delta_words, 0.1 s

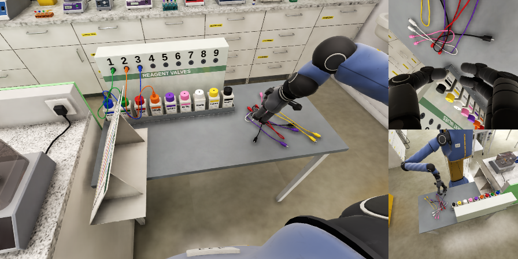R 284 553 579, -12 86 50, -51 38 -77, 26, tips 0 -25 158, 15 24 160, -15 24 160. Base. Camera 1508, 0 77 64, 100 0 0

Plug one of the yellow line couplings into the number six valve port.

R right 5 down 1 near 1 tipnear 2 cw 3i500501500m500500500 B500500500
